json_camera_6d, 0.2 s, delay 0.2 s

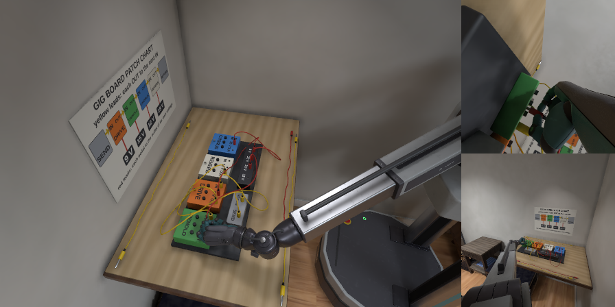R -81 231 898, -44 -42 80, -89 34 -31, 0, tips 18 38 104, 19 59 104, 7 32 70, -8 29 64, -17 31 56. Base. Camera 902, -1 -69 -72
{"arm": {"position": [-0.081, 0.231, 0.898], "rotation": [0.144, 0.840, 0.523, -0.888, 0.343, -0.307], "gripper": 0.000, "thumb": [0.018, 0.038, 0.104], "index": [0.019, 0.059, 0.104], "middle": [0.007, 0.032, 0.070], "ring": [-0.008, 0.029, 0.064], "little": [-0.017, 0.031, 0.056]}, "base": [0.000, 0.000, 0.000]}

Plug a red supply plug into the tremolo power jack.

{"arm": {"position": [-0.081, 0.235, 0.903], "rotation": [0.143, 0.840, 0.523, -0.888, 0.342, -0.307], "gripper": 0.000, "thumb": [0.019, 0.049, 0.098], "index": [0.022, 0.048, 0.098], "middle": [0.007, 0.033, 0.070], "ring": [-0.008, 0.029, 0.063], "little": [-0.016, 0.031, 0.057]}, "base": [0.000, 0.000, 0.000]}
